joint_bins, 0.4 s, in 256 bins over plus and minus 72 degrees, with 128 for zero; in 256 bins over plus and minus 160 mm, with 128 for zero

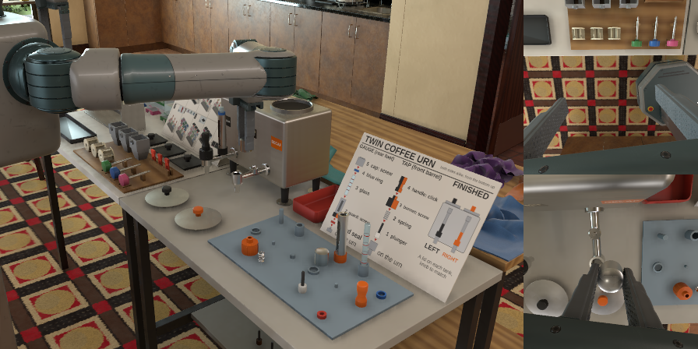R joints 89 34 -94 96 -92 86 -100, 634 -173 216, 0 0 -100, -32 -95 0, 34. L joints 125 80 -98 119 -72 110 -138, 420 473 431, 0 0 -100, 0 -100 0, 128. Torso joints 757. Base. Camera -402 -1267 790, 65 64 -41, 71 -71 1

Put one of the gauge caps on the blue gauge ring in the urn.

133 109 132 109 133 135 109 48 128 128 128 128 128 128 128 255 128 128 128 128
